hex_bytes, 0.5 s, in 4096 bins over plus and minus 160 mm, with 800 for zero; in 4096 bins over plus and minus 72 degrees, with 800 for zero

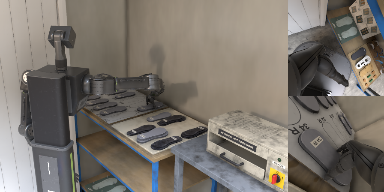R 53 942 2259, 13 99 11, -60 -1 80, 54, tips 13 -6 105, 12 84 105, 6 37 61, -8 34 54, -18 33 48. L -435 1334 1955, 83 48 -29, 22 -75 -62, 81, tips 13 10 103, 18 -89 104, 3 -90 105, -10 -90 102, -24 -88 86. Base. Camera 1804, 0 36 93, 100 0 0

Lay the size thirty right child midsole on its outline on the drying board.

7E37F975780080080052D8008008008008008008008008008008008007F880380E800800800800800800000800800800800800800800800800800800800800800800800800800
